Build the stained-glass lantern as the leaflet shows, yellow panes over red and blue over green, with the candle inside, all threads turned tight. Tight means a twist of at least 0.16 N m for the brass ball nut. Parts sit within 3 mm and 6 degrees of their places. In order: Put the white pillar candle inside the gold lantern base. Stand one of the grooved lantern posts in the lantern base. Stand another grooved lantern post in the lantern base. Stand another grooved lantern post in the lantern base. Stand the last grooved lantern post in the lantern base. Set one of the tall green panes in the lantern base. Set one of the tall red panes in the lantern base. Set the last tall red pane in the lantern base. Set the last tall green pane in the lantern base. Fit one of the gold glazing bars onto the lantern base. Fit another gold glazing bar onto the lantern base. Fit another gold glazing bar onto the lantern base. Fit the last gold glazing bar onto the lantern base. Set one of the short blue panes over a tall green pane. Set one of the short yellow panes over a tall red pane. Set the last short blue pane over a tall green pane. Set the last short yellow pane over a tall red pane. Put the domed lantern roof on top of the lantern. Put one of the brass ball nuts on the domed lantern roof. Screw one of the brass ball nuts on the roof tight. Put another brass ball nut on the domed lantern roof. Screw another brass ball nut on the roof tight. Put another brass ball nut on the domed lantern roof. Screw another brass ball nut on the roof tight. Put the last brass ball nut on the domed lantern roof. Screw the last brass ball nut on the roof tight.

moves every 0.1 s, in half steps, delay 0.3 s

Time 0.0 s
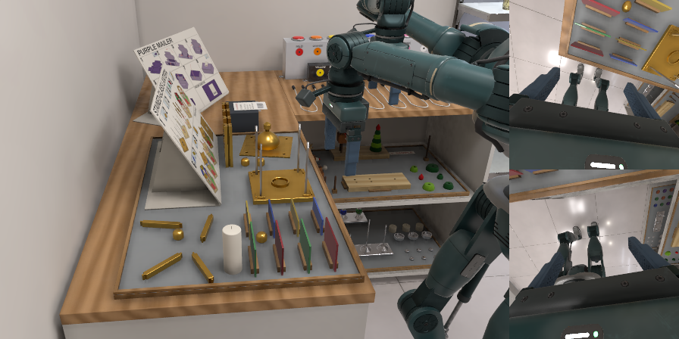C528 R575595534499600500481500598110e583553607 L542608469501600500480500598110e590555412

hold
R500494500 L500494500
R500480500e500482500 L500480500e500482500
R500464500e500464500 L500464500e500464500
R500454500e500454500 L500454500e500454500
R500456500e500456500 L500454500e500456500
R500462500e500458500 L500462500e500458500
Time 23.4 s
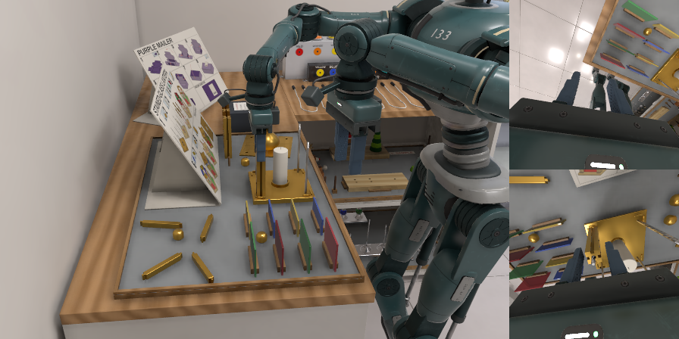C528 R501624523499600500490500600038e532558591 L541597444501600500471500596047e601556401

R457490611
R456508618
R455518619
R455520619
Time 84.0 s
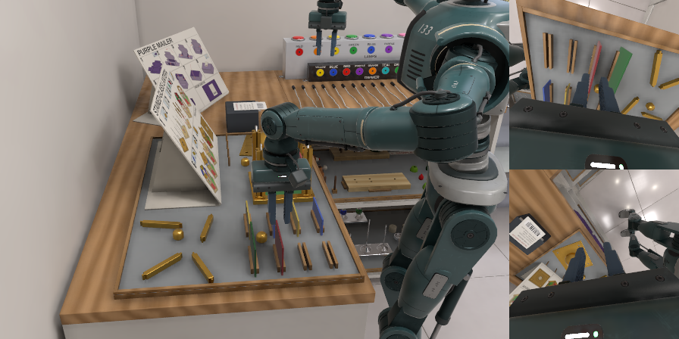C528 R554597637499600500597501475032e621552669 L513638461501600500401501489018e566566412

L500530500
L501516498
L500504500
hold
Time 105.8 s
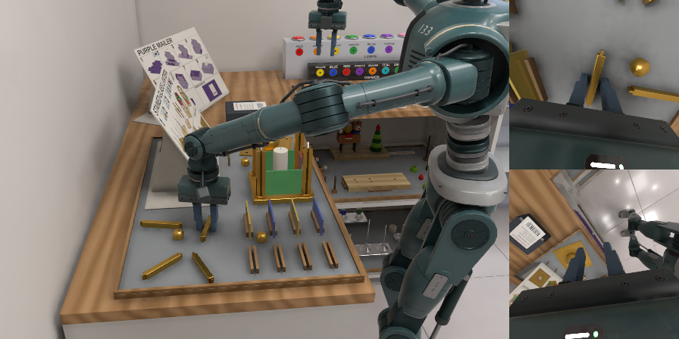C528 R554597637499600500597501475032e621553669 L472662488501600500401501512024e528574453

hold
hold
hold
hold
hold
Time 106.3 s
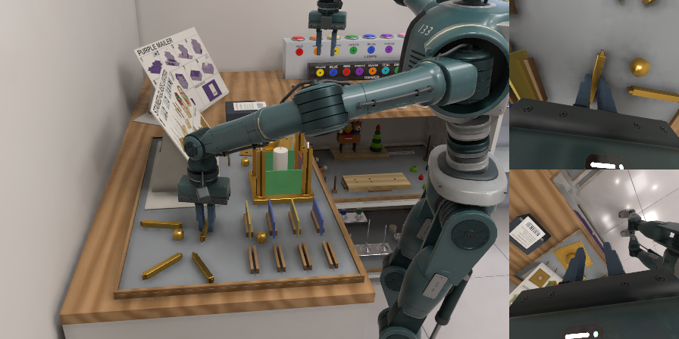C528 R554597637499600500597501475032e621553669 L471662488501600500401501512011e528574453

L500490500
L500474500
L500450500
L502424501
L500418500
L500436500
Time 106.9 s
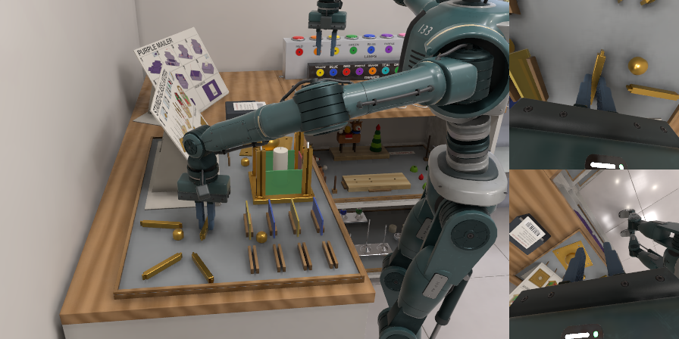C528 R554597637499600500597501475032e621553669 L471660488501600500401501512011e529573452

L500464500
L500486500
L500498500
hold
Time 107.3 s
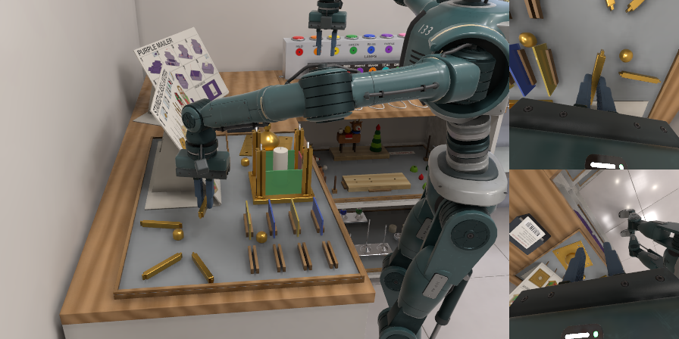C528 R554597637499600500597501475032e621553669 L472645488501600500401501512011e530566449

hold
L509492512500498500500
L517482526500496500500
L532466550500492500500
L543454572500490500500
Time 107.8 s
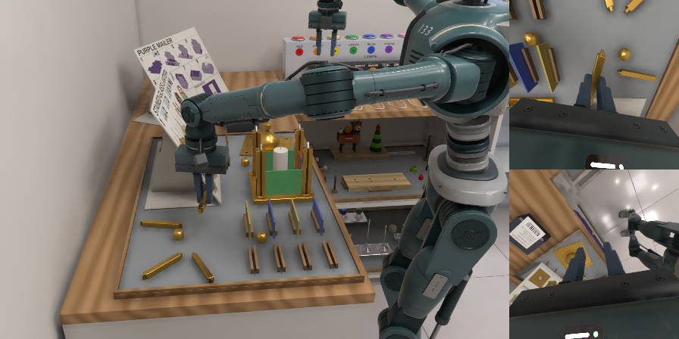C528 R554597637499600500597501475032e621553669 L472643488501600500401501512011e530564448

L553446585500490500500e495460519
L557442590500488500500
L558440591500488500500
L558440591500488500500
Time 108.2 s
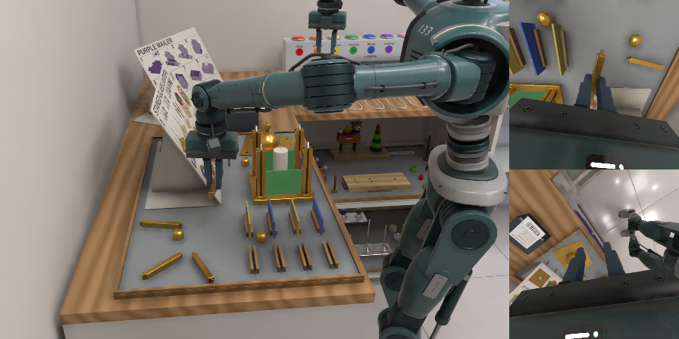C528 R554597637499600500597501475032e621553669 L479635500501600500400501506011e530559450

L558442591501488498500
L555444589501488498500
L548458575500490500500
L537476557500492500500
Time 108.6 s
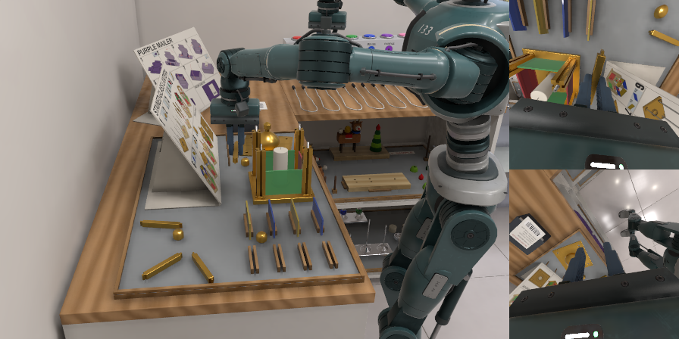C528 R554597637499600500597501475032e621553669 L491622520500600500400500497011e528551458

L523510536501494498500
L511536519e494508518
L505546507
L502540501
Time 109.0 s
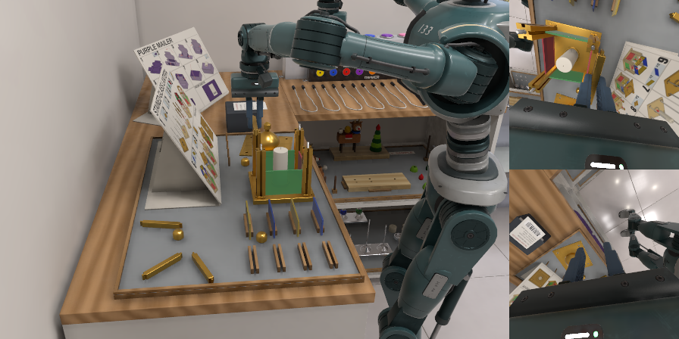C528 R554597637499600500597501475032e621553669 L501615534501600500400501491011e527548466

L500524500
hold
hold
hold
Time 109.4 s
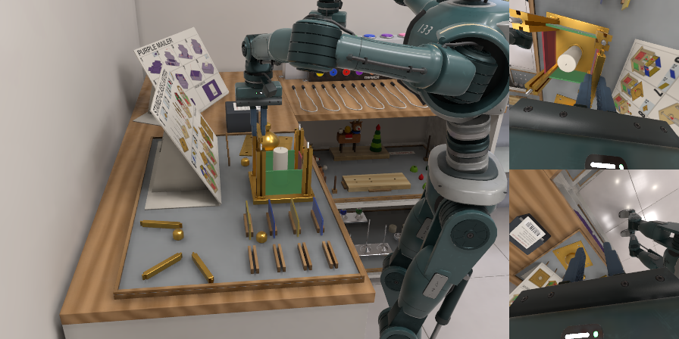C528 R554597637499600500597501475032e621552669 L502623536501600500401501490011e526550467

hold
L500502500500498500500
L500504500
L500508500
L500510500
L500510500
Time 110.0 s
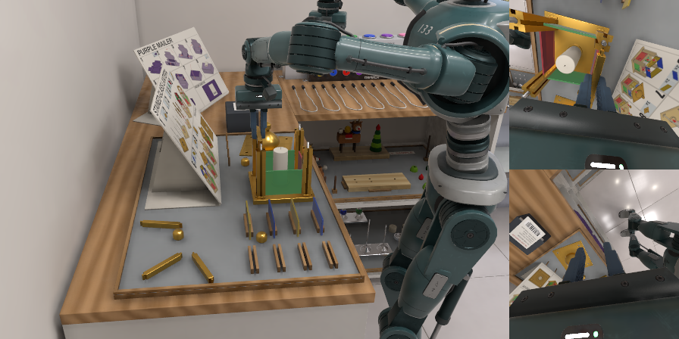C528 R554597637499600500597501475032e621552669 L502624536501600500401501489011e526551467

L500506500
hold
hold
L500516500
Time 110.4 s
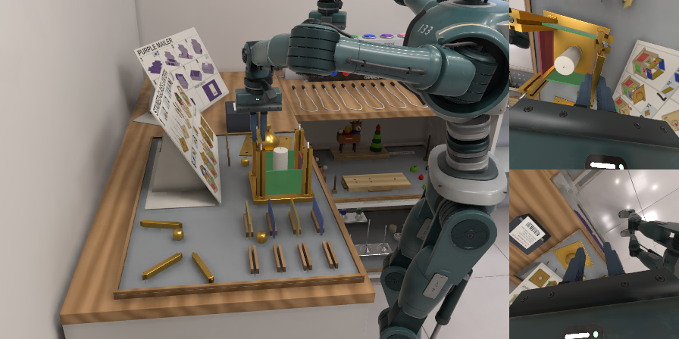C528 R554597637499600500597501475032e621552669 L502626536501600500401501489011e526552468

L500536500
L500554500
L500558500
L500548500
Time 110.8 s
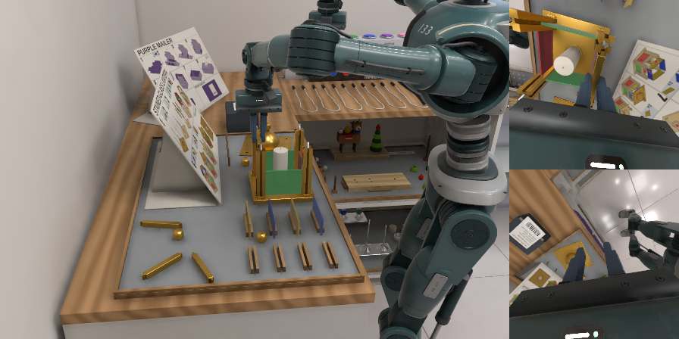C528 R554597637499600500597501475032e621552669 L502629536501600500401501489011e525554468

L500530500
L500514500
hold
hold
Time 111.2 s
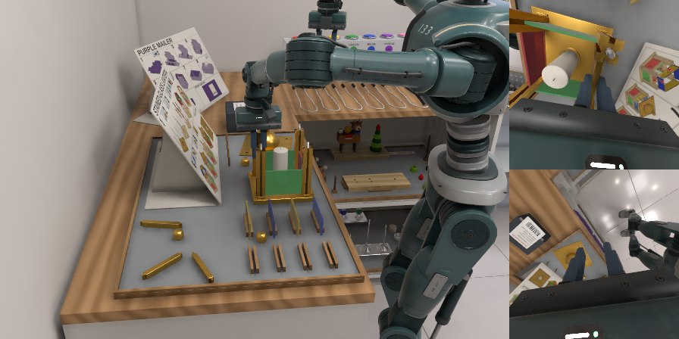C528 R554597637499600500597501475032e621552669 L502639536501600500401501489011e524558469

L500500500500500500513
hold
hold
hold
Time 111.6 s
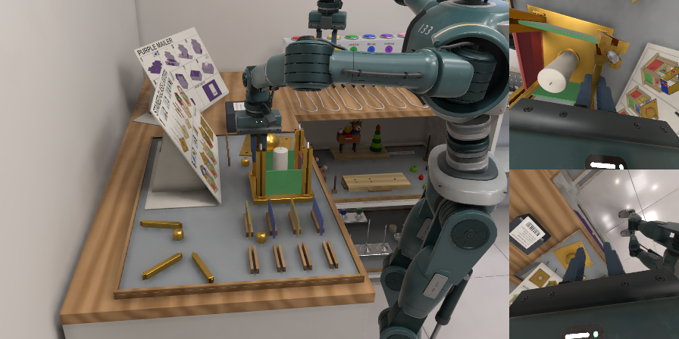C528 R554597637499600500597501475032e621552669 L502640536501600500401501489011e524559469

L500496500
L500482500
L498464499
L494442495502496501500
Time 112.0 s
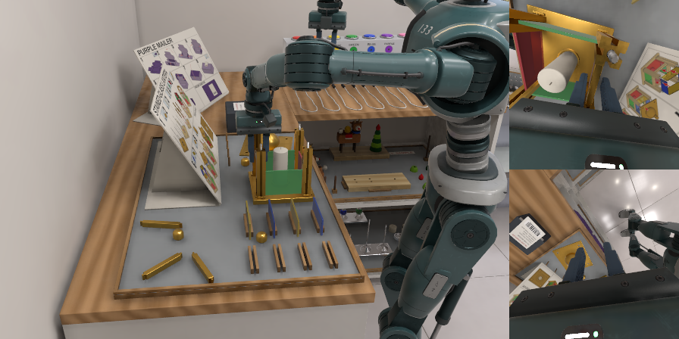C528 R554597637499600500597501475032e621552669 L502640536501600500401501489024e524559469

L484430488504488501500
L462446470507472501500
L434472451510454503500e512488459
L412490434513440505500
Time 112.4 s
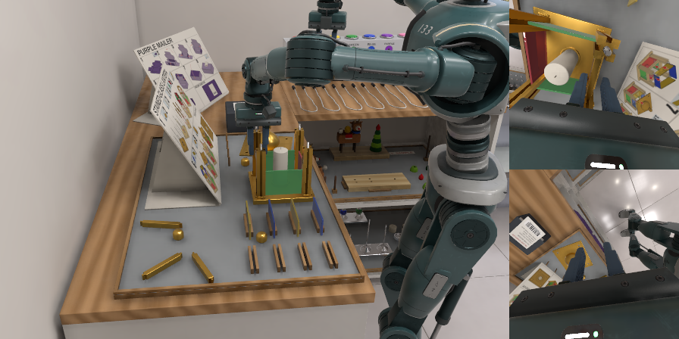C528 R554597637499600500597501475032e621552669 L501631535500600501401501487024e525554466

L398496425515432507500
L394500422515428510500
L392500421513428513500
L393500419512428514500
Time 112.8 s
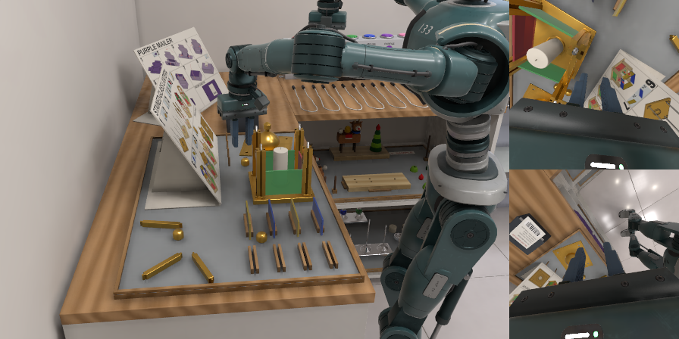C528 R554597637499600500597501475032e621552669 L489625526497600507409500459024e527553459

L393502419510428516500
L396512421508430516500
L404524428505438517500
L428548446502454514500
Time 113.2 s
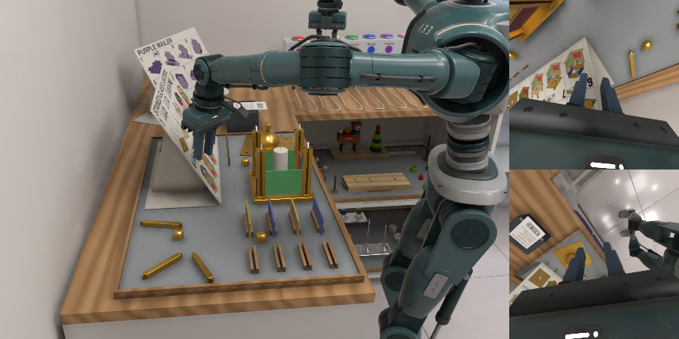C528 R554597637499600500597501475032e621552669 L463625507482598512448501414024e529557453

L456572465500470510500
L480586484499486504500e490542525
L492588497e493540525
L499572502
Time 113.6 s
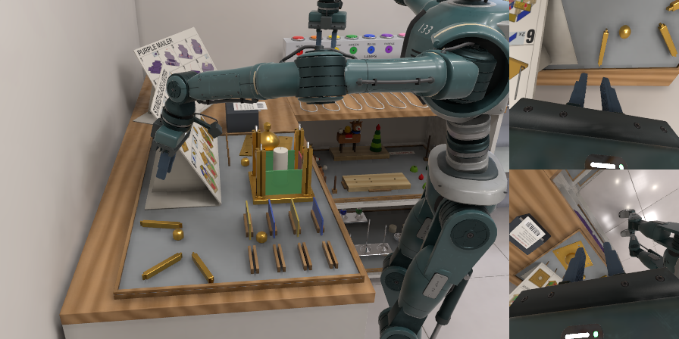C528 R554597637499600500597501475032e621552669 L446631494469595506484501401024e527561456

L500550503
L500524500
hold
hold
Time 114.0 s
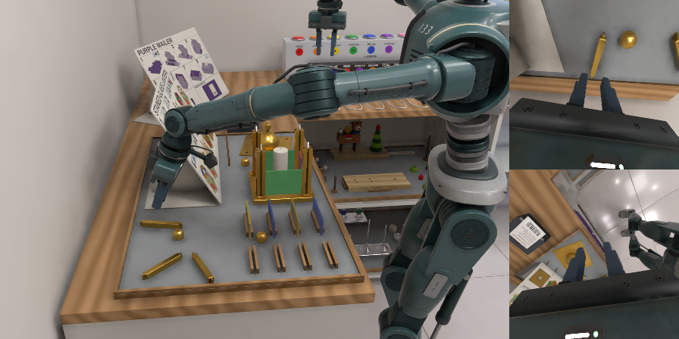C528 R554596637499600500597501475032e621552669 L444648492467594504490500400024e526570461

L502510501
L500522500502498501500
L500536500
L500544500
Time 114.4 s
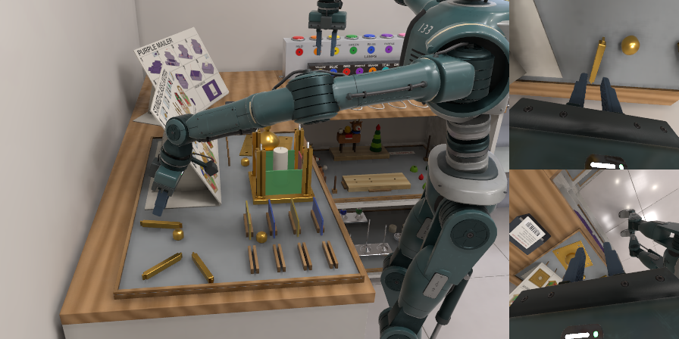C528 R554597637499600500597501475032e621552669 L444651492467594504490500400024e526572461

L502540501
L502530501
L500514500
hold
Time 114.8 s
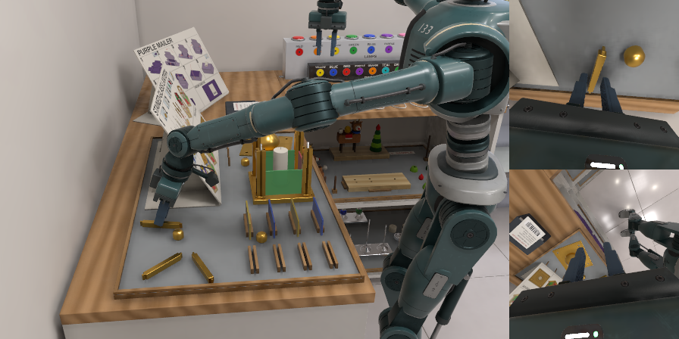C528 R554597637499600500597501475032e621552669 L444660492467594504491501400024e526577464

hold
hold
hold
L500502500500500500476
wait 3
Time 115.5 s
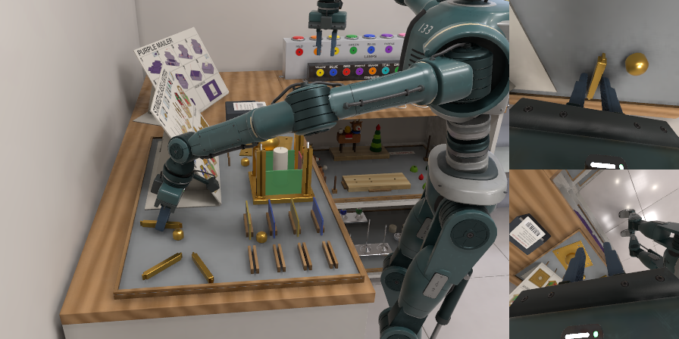C528 R554597637499600500597501475032e621552669 L444662492466594504491501400024e526578464

hold
hold
L500494500
L500478500
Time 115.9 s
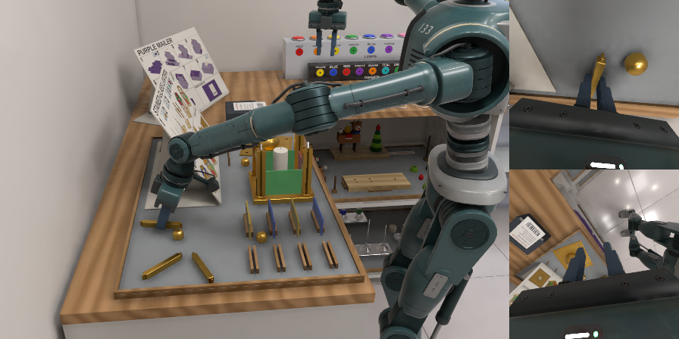C528 R554597637499600500597501475032e621552669 L444662492466594504491501400011e526578464

L498448499
L500420500
L500418500
L500438500
L500464500
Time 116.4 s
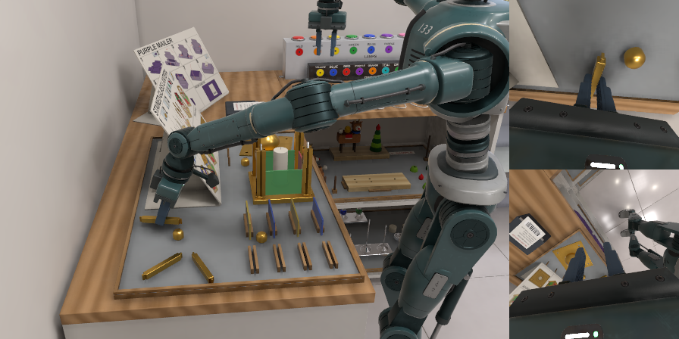C528 R554597637499600500597501475032e621552669 L444657492466594504491501400011e526575462

L500484500
hold
hold
hold
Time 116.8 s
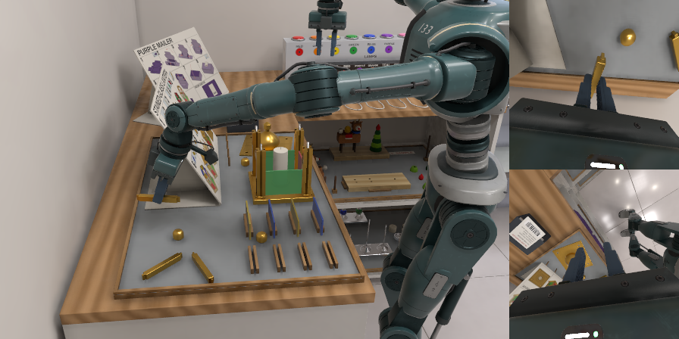C528 R554597637499600500597501475032e621552669 L444643492466594504491501400011e526567459

L500484500
L500462500
L500428500
L502404501
L508388509
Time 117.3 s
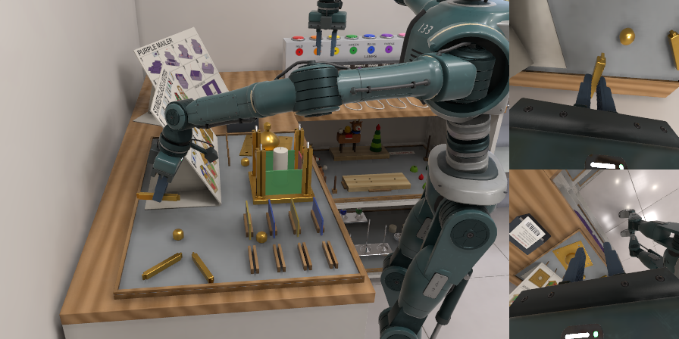C528 R554597637499600500597501475032e621552669 L444642492467594504491501400011e526567458

L519388518498498499500e515436491
L541410535500496500500
L564438555500494500500
L583470570500494500500
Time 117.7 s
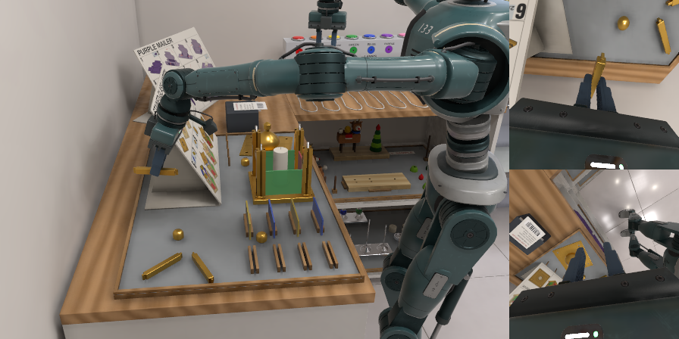C528 R554597637499600500597501475032e621552669 L445623492466594504491501400011e528558455

L592492577498494499500
L597506581498492499500
L597506584501492498500
L597506584501492498500e498472532
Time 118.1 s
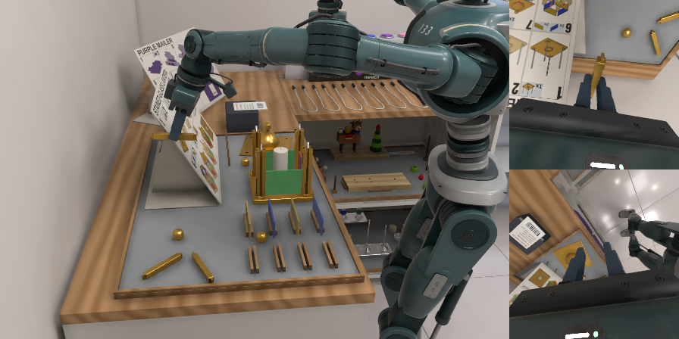C528 R554596637499600500597501475032e621552669 L459609505466594502495501400011e532545453

L596506582501492498500
L597506581500492500500
L597506581500492500500
L596506582501492498500
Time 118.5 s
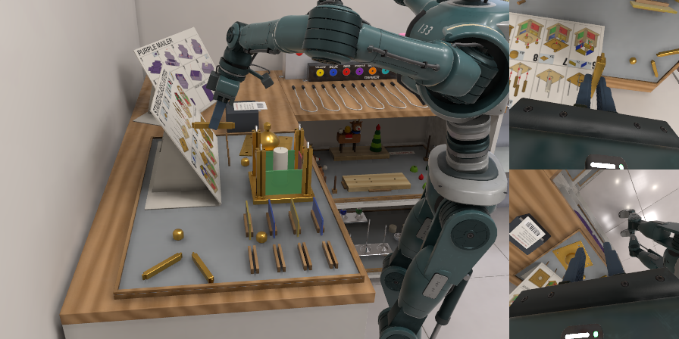C528 R554597637499600500597501475032e621552669 L477610520466594500500500400011e532541456

L594506581500492497500e495480578
L586508572500492497500
L572514561500494500500
L548534540
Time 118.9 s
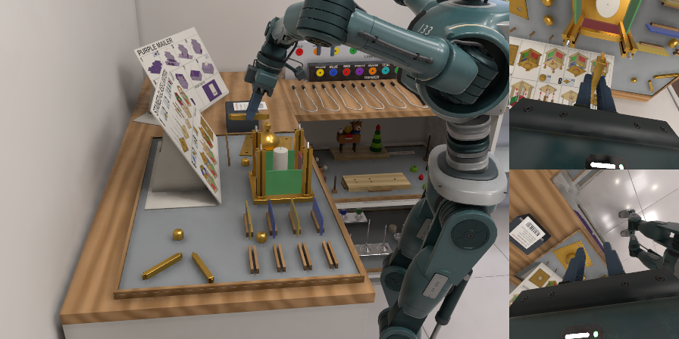C528 R554597637499600500597501475032e621552669 L500611540466594498507500400011e530536473

L524552521500498500500
L509554507
L503542502
L500522500
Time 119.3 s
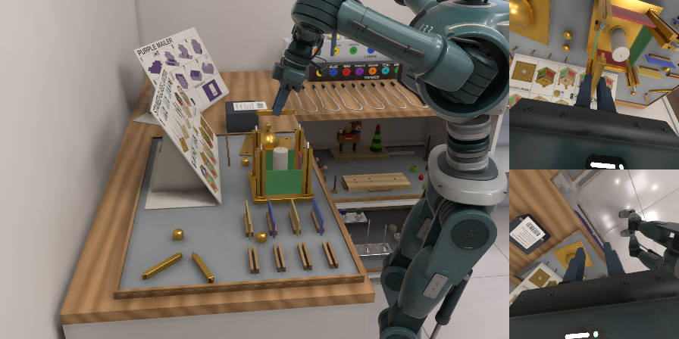C528 R554597637499600500597501475032e621552669 L513616551466594496511499401011e529537484

hold
hold
hold
L500502500
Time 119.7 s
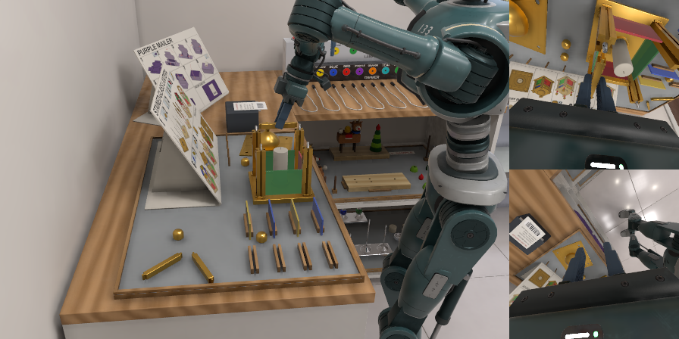C528 R554597637499600500597501475032e621552669 L514624551467594495511499401011e528540486

L500504500
L500506500
L500508500
L500510500
L500510500
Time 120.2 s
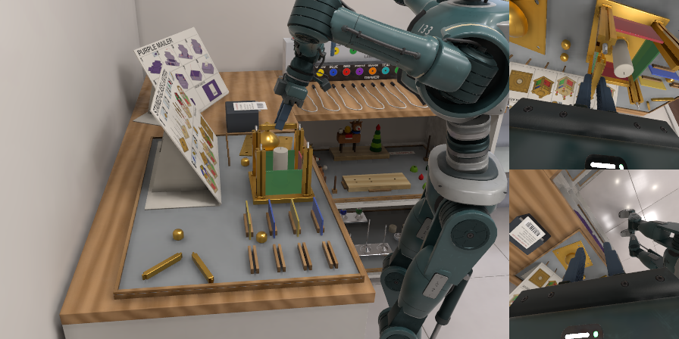C528 R554597637499600500597501475032e621552669 L514624551467594495511499401011e527540486

L500506500
hold
L500500500
hold
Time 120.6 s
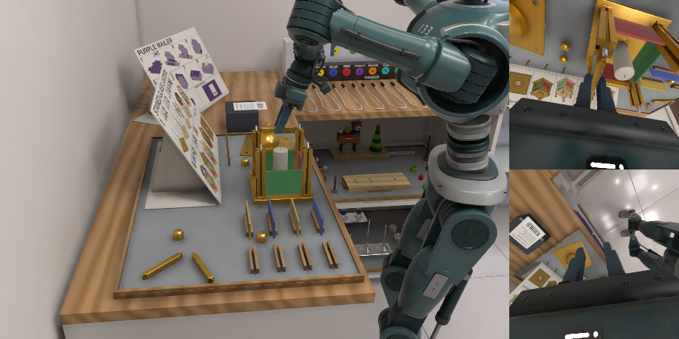C528 R554597637499600500597501475032e621552669 L514626551467594495511499401011e527542487

hold
L500516500
L500534500
L500552500e493526512
L500560500e493528515
L500548500e494524511
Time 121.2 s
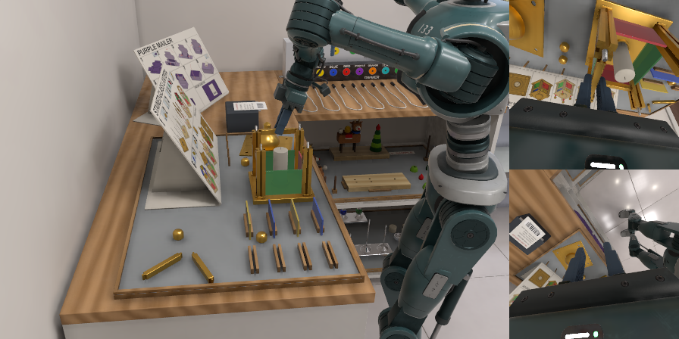C528 R554597637499600500597501475032e621552669 L514630551467594495511499401011e527544487

L500530500e496516505
L501514498e499506502
hold
L500500500500500500500
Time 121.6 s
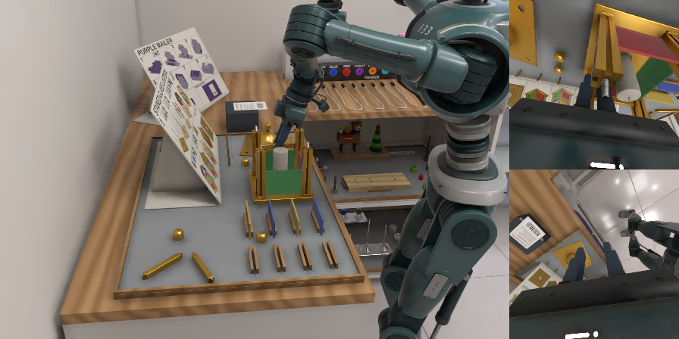C528 R554597637499600500597501475032e621553669 L514639551467594495511499401011e526548490

hold
hold
L500500500500500500513
hold
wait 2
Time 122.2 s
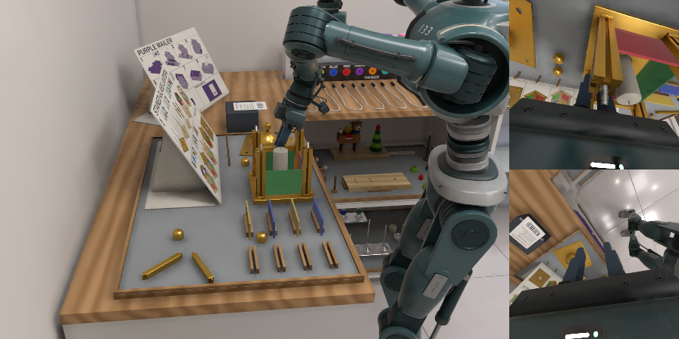C528 R554597637499600500597501475032e621553669 L514640551467594496511499401011e525549490

L500498500
L500484500
L498462499
L498426496
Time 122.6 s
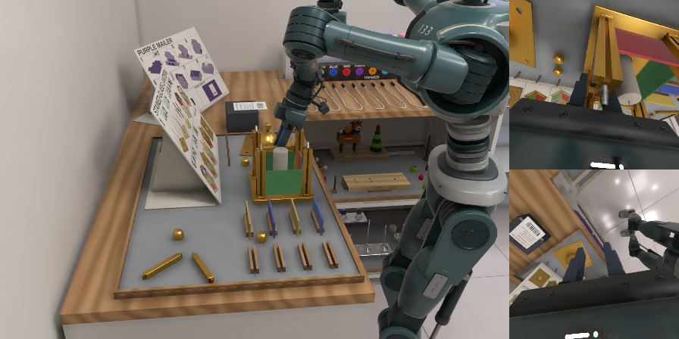C528 R554597637499600500597501475032e621553669 L514640551467594496511499401024e525549490

L496400489500504500500
L486398469500510500500
L475414445500518500500e519454414
L460446415500526500500e522476388
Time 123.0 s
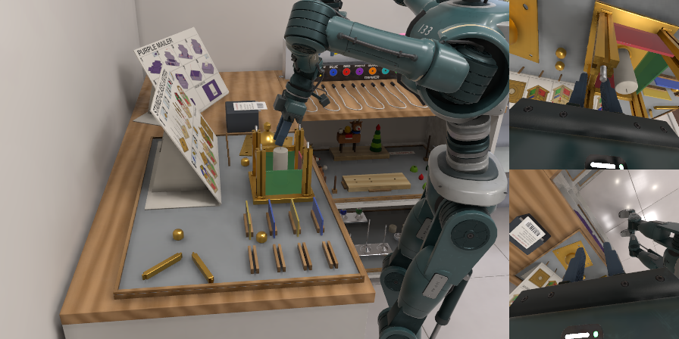C528 R554597637499600500597501475032e621553669 L514632551467594496511499401024e526544487

L450474395500532500500e525500370
L449492384500536500500e533520363
L447498382500538500500e541530370
L449508384498538499500e547538382
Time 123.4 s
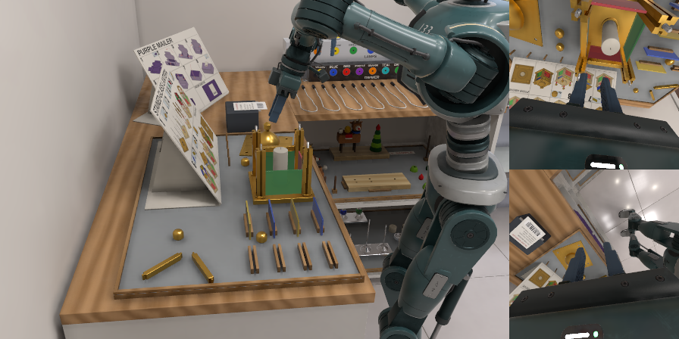C528 R554597637499600500597501475032e621553669 L508613537467594502495500400024e532536462

L449514384497538498500
L450526385495538493500
L452540386493538489500
L455552391491538485500
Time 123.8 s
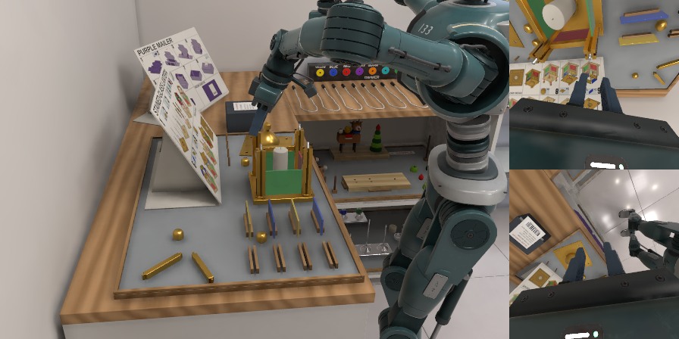C528 R554596637499600500597501475032e621552669 L498613515469594510472501404024e539541442

L459560394488540486500
L460564395488540486500
L460568395487538485500
L457568395485538486500
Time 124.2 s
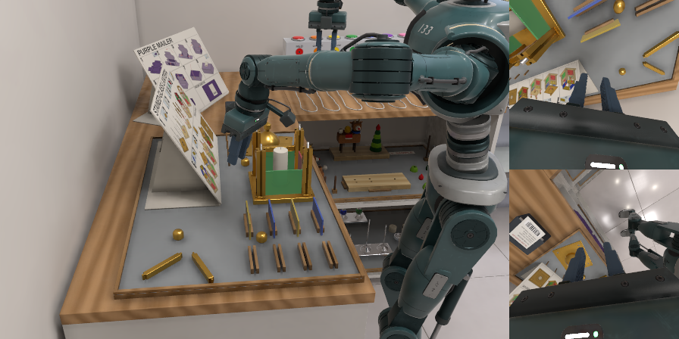C528 R554597637499600500597501475032e621552669 L487623489481597514444501417024e547553427

L459568397483538489500
L462566406485534490500
L469566423486528492500
L480556451491518495500
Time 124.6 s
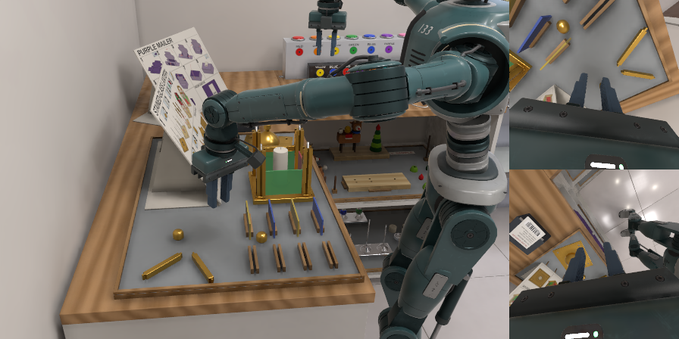C528 R554597637499600500597501475032e621552669 L480635469494599510425502433024e545558428

L490544477
L497524495497502500500
hold
hold
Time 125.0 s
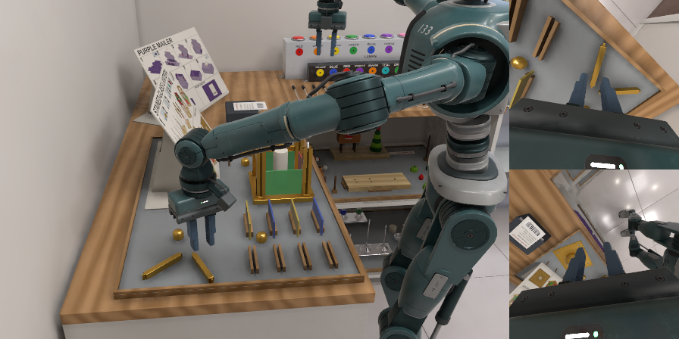C528 R554597637499600500597501475032e621552669 L473649453501600502414502449024e539565433

hold
L500508500
L500520500
L500534500
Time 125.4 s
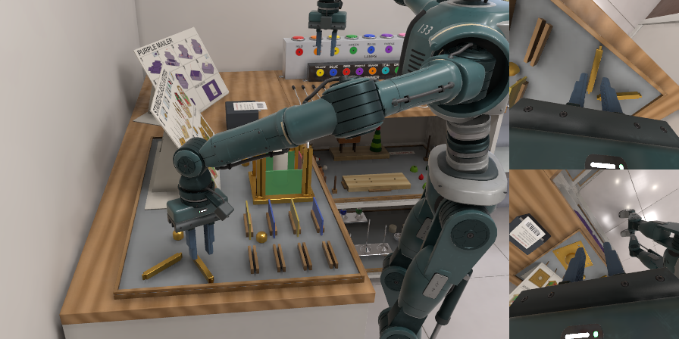C528 R554597637499600500597501475032e621552669 L473652452501600500413501450024e539566435

L499542502
L500538503
L500526500
L500514500
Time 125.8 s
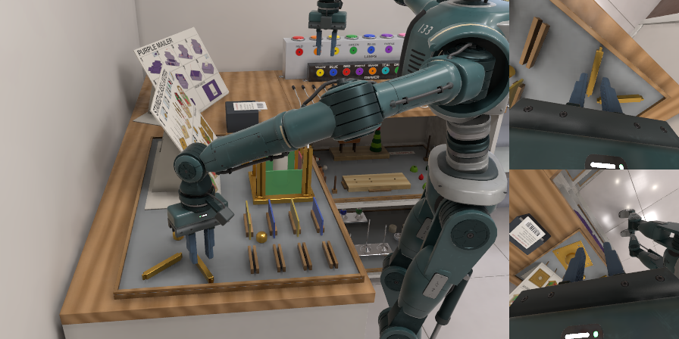C528 R554597637499600500597501475032e621552669 L473657452501600500413501450024e537570436

hold
hold
hold
L500498500500502500476
